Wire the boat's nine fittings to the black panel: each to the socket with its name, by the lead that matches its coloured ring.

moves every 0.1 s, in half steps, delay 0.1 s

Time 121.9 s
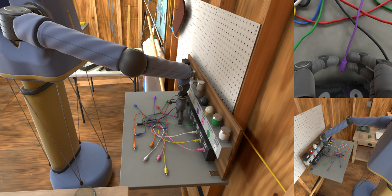C533 R559707503501600500517500599021t500478659i515521660m485521660e483576439

R501502504501516504500
hold
hold
Rt500505501i500495500m500495501
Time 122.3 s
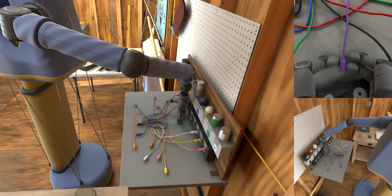C533 R560707503498600501530500595021t500477658i515521660m485521660e484578441

hold
Rt500504500i500495500m500495500
R499502504t500503500i500495500m500495500
Rt500498500i500495500m500499500
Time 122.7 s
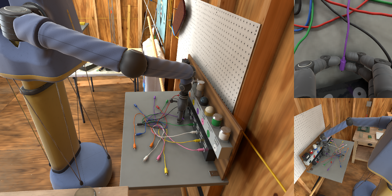C533 R560707504498600501530500596012t500482658i515516660m485516660e484578441

Ri500495500
Ri500495499m500501500
Ri500495500
Rt500503499i500498498m500498499
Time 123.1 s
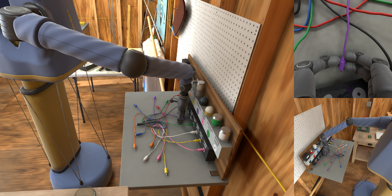C533 R560707504498600501530500596010t500480658i515511660m485515659e484578441

Rt500511495i500493495m500492496
Rt500518490i500487492m500486493
Rt500519489i500485491m500485492
Rm500485493
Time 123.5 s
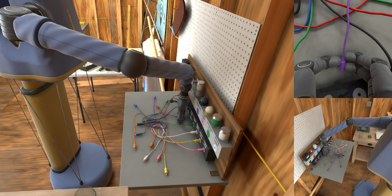C533 R560708504498600501530500596006t500483657i515510659m485514658e484579441

hold
R498496501
R497486503499496498500t500518490i500485492m500485493
R497474505499492498500
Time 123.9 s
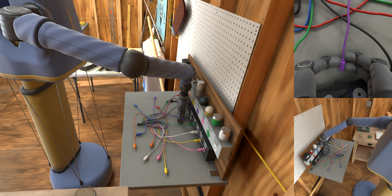C533 R560707504498600501529500596005t500484657i515509659m485514659e484578441

R494470509499484496500
R493472511499476494500
R493474513498472491500e502472492
R493474513498470491500
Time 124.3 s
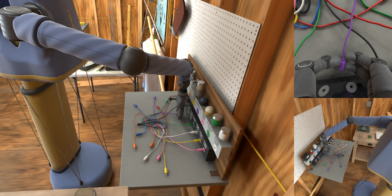C533 R559702505502600500515499599005t500484657i515510659m485514659e484574438

R495476513499470494500
R499478512499474494500
R510484509501482494500
R517490506501490496500
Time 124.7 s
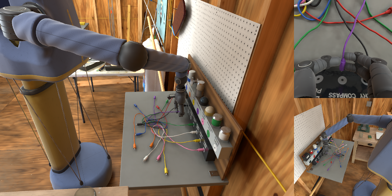C533 R559697508508600500494500600005t500484657i515510659m485514659e484568436

R514494503
R503498505500498500500
hold
hold
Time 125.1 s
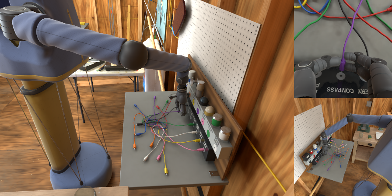C533 R561697508508600501491500600005t500484657i515510659m485514659e484567437

R504496499499498496500
R512496501500498492500
R516496502500498492500
R516496502
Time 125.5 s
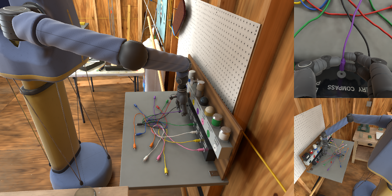C533 R563697508512599501490500599005t500484657i515510659m485514659e484567436

R516496504
R516498504500500498500
R518498502
R518498502
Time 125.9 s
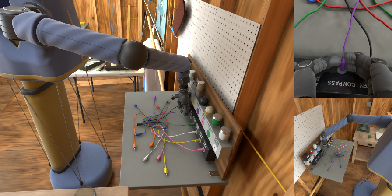C533 R567697508514599501489500599005t500484657i515510659m485514659e484567437

R514498501
hold
hold
R506496499t500516490i500486492m500486493
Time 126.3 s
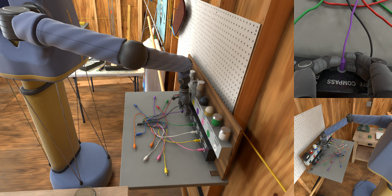C533 R567697508514599501489500599005t500484657i515510659m485514659e485568438

R502496500t500508496i500495497m500494497
R502496500t500498500i500506500m500503500
R502496500t500495501i500510501m500506501
Rt500494501i500510500m500506501
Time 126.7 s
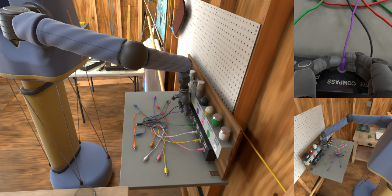C533 R568697508514599501489500599009t500483657i515513660m485516659e485568438

Rm500505501
R498496501t500498501i500503500m500504501
R496492501
R491476502i500499500
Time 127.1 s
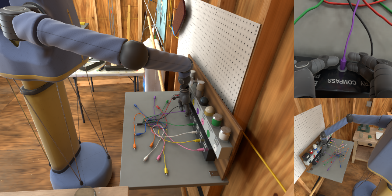C533 R568696508514599502489500599021t500478659i515521660m485521660e485568438

R485460505500496500500t500501500m500500499e503474495
R458450515500480502500m500499500
R428450526498460501500m500498500
R407462536498442501500
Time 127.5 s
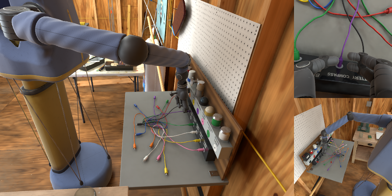C533 R561688510513599503479500598020t500478659i515520660m485521660e484562434

R393476545499430504500m500499500e493464478
R388486548499426504500e498470489
R386494547497424503500t500499500i500501501m500501500e500474498
R386500549497422503500e504480507
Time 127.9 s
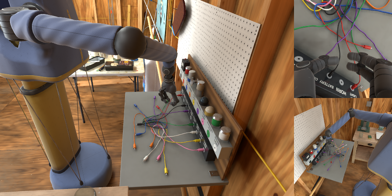C533 R538684519510599507433501574019t500479659i515520660m485520660e482553428

R386504549497422503500i500501500e507482514
R386512549497424503500
R388516548497424503500
R388522550497424503500
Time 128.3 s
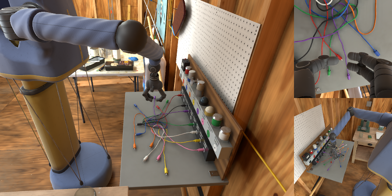C533 R514686529504600508403501525021t500478659i515521660m485521660e484548431

R390524548498426501500e517496549
R397526544498432500500e518498556
R409524538496440499500
R432518529498454501500
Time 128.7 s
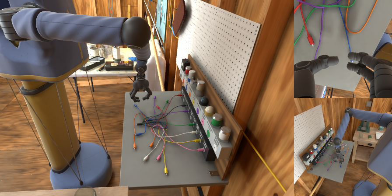C533 R491692538499600506404501471021t500478659i515521660m485521660e487547442

R456514521500470502500
R477508509500486500500
hold
hold
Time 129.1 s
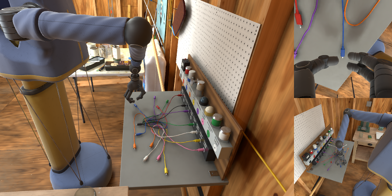C533 R483695542498600505412501453021t500478659i515521660m485521660e489549449

hold
hold
hold
R503522497500498500500
R509544490498496501500
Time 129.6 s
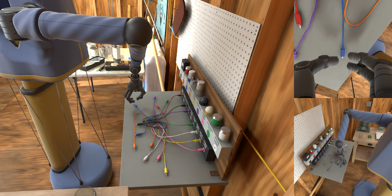C533 R483695542498600505412501453021t500478659i515521660m485521660e489549449

R507548489
R505538495500498500500e499526504
R500532500
R500524502
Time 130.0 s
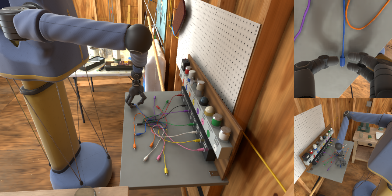C533 R484705539497600504413499451021t500478659i515521660m485521660e489555449

R498514501
hold
hold
R500500502t500505500i500496501m500495500
R501498502
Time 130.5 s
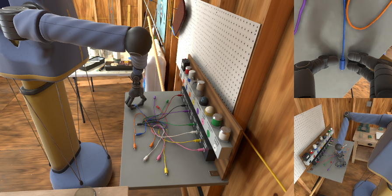C533 R484708539497600504413500451021t500478659i515521659m485521660e489558449

Rt500505500i500496501m500495500
Rt500504500i500495501m500494500
Ri500495500m500494500
Rt500498499i500495500m500500499
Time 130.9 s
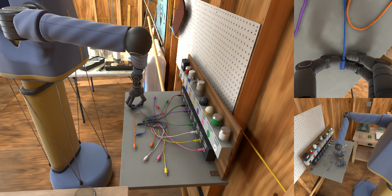C533 R485708539497600504413500451011t500483659i515516660m485516661e489558449

Rt500497499i500495500m500501499
Ri500495500
Ri500495500
Ri500495500
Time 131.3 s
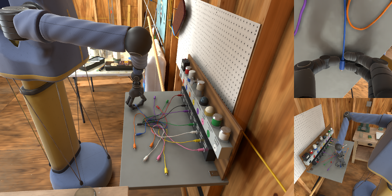C533 R485708539497600504413500451010t500481658i515511660m485516660e489558449

Rt500502500i500500499
Rt500509496i500495497m500494497
Rt500516492i500490494m500488494
Rt500520488i500485491m500483491
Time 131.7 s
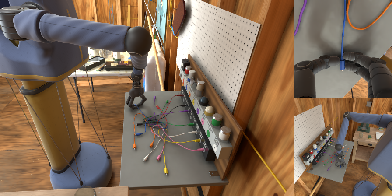C533 R485708539497600504413500451008t500482658i515509660m485516660e489558449

R500496502i500484491
R500480502t500518489
R500460500500502500500t500518489
R512436494500510500500m500484492
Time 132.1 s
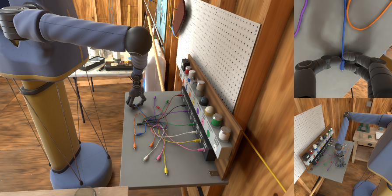C533 R485706539497600504413500451004t500484657i515508660m485514659e489557449

R530424486500520500500i500484490e493446468
R565438468500544502500
R598458451500566502500
R612474442501576502500e478500435
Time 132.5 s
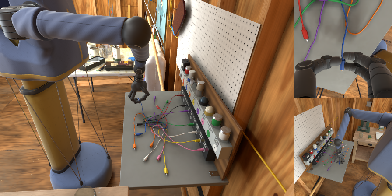C533 R492692535498600505405500468004t500484658i515508660m485513660e487547442

R615480441502578500500e480504444
R614480443500580500500
R614480443500580498500
R612480444500578498500e486518470
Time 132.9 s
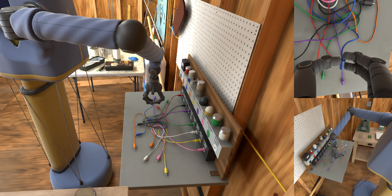C533 R518687522501600507404499527004t500484658i515508660m485513660e483548430

R610482442500578498500e492516482
R610484442500580498500e496520491
R601494435500582498500e497530493
R577520434499582498500e492544490
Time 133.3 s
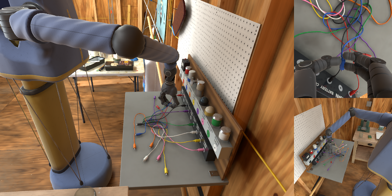C533 R542684509505600506436499577004t500484658i515508660m485513660e481551425

R553540432499578496500e489554485
R536550445499562496500e490554489
R526548459499542498500
R529532480499522498500
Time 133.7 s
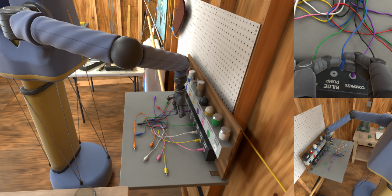C533 R556691494509600502488499599004t500484658i515508660m485513660e479561422

R535514498499508498500
R521504505
hold
hold
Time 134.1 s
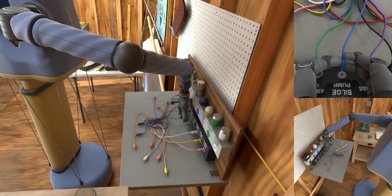C533 R562696491509600501498499600004t500484658i515508660m485513660e480566426

hold
R510498502500496500500
R520498503498492501500
R522498503498494501500
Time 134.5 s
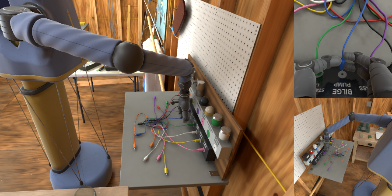C533 R563696491509600501497499600004t500484658i515508660m485513660e480565426

R519496505
R522496503500498500500
R524498502
R518498502
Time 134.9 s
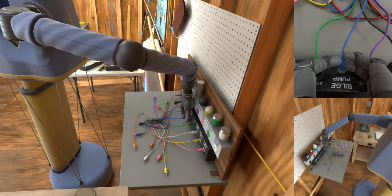C533 R567696491508600500494500600004t500485658i515508660m485513660e482565430

hold
hold
R508500502t500518489
R502500500t500513493i500490494m500489494
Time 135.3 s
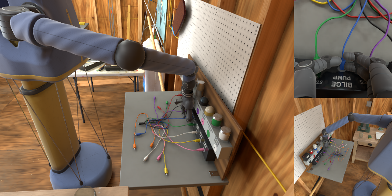C533 R568696491508600500494500600004t500485657i515509660m485513660e482566431

R502500500t500503498i500502498m500499498
Rt500495501i500510500m500506500
Rt500494501i500512500m500507500
Rt500493502i500511501m500506501
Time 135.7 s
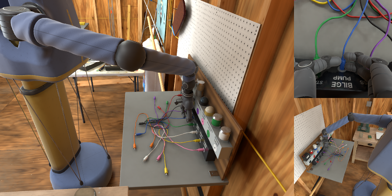C533 R568696491509600500494500600007t500484657i515512659m485515659e482566430

R497496503i500505501m500505501
R495490503t500499500m500504501
R491474502i500499500m500503501
R482456498500504500500e497472485
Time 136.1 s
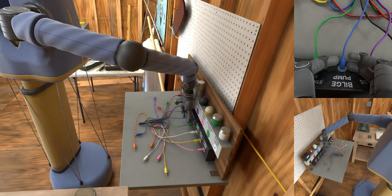C533 R568696491508600500494500600021t500477659i515521660m485521660e482565430

R455450481500518502500m500499500
R427452462500534502500m500498500
R406466447500548502500
R395480438501556502500
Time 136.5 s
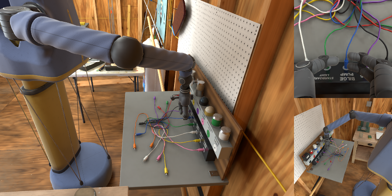C533 R559686487508600499507500600020t500478658i515521660m485522660e478559419

R392492436501560504500e444512413
R392498436501562504500t500499500i500501500e443512419
R391502438501560504500m500501500
R389506437501560504500e432514420
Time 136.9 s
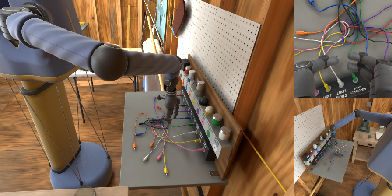C533 R536684473507600497549499587020t500478658i515520660m485520660e465560399

R389512437499560504500e442486433
R391518438501560504500e439492436
R393520438501560502500e426516431
R393524438501560502500e419524432
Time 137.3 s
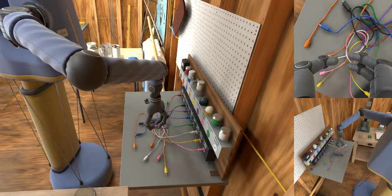C533 R512686458504600495583499556022t500477658i515521660m485521660e451560383

R401526442501556502500e422526440
R411528448501550502500e427526450
R433522462500538502500e443518462
R456512475500524502500
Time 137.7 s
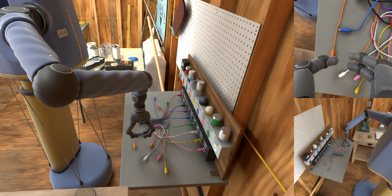C533 R490693445502600495599499517022t500477658i515521660m485521660e433565369

R479504491500512502500
R494500499
R500498502
hold
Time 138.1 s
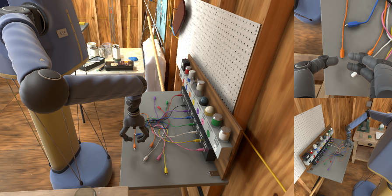C533 R484695442500600495600500505022t500477658i515521660m485521660e428566366

R497500503
R496520509500498500500
R497542514
R497546514500498500500
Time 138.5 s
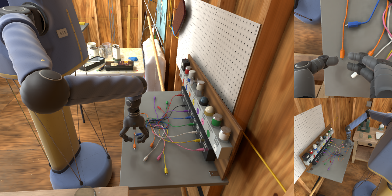C533 R484697442500600495600500506022t500477658i515521660m485521660e429568366

R497538512
R496530507e501518504
R497524503e500512502
R500512502
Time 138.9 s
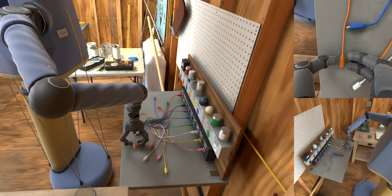C533 R484706444500600495600501507022t500477658i515521660m485521660e431573369

hold
hold
R497500503t500505501i500496501m500495500
hold
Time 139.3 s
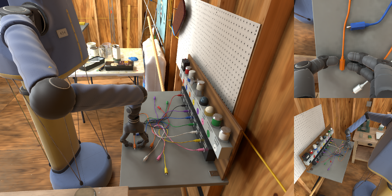C533 R484708444500600495600500507021t500477658i515521659m485521660e431574369

Rm500495500
Rt500503500i500496501m500495500
Rt500503500i500496501m500495500
Rt500498500i500496501m500499500
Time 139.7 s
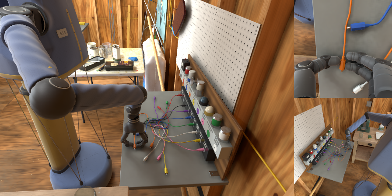C533 R484708444500600495600500507012t500482659i515517660m485516660e431574369

R498500501i500496500m500501499
Ri500495500
hold
Ri500496500
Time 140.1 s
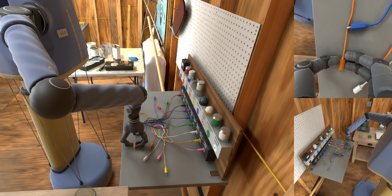C533 R484708444500600495600500507011t500481658i515512659m485516660e431574369

Ri500496501
Ri500496501
Rt500504499i500499499m500498499
Rt500512494i500493496m500491496
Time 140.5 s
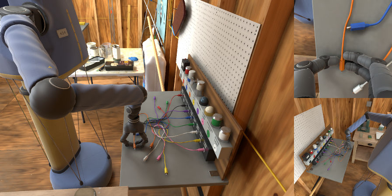C533 R484708444500600495600500507010t500480658i515509660m485516660e431574369

R498498501t500519489i500488492m500486492
R498480501t500519489i500486492m500484492
R499458504500498500500
R509434514500494500500t500517490i500485491
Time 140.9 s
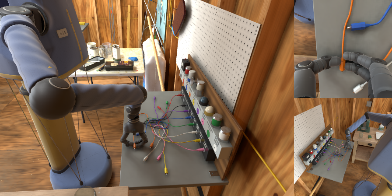C533 R484707444500600495600500507005t500484657i515509659m485514659e430574368

R521424532498488500500t500516491i500485492e528456511
R547438562498474500500t500513493i500488494m500488494e564466542
R569462590500462502500t500515492i500486493m500486493e587484566
R581478603498458501500e596494580
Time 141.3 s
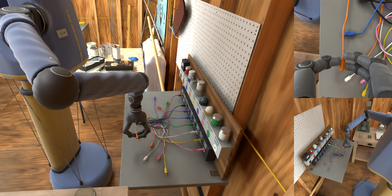C533 R489693451502600495598499518004t500485657i515509660m485514660e437566372

R582484606498456500500t500516491i500486492e593492586
R579484603500456498500e583492585
R579482603500456498500i500485492e574496585
R579482603500456498500t500518489i500484490m500484491e573492591
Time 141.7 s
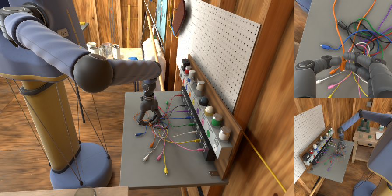C533 R508689473502600495587501549004t500485657i515509660m485514660e458564391

R579484603500458498500i500483490m500483491
R579484603499458498500
R581482603499456498500t500518489e559488600
R581484603500456498500e554488603
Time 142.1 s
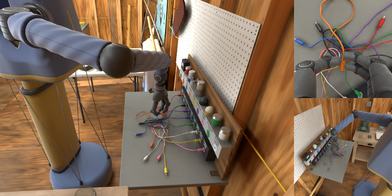C533 R526686495504600496567501575004t500485657i515509660m485514660e474562412

R579484603500456498500e548490604
R576490604501456496500e545492607
R572496605501454496500e539494612
R555518605500452498500e531506612
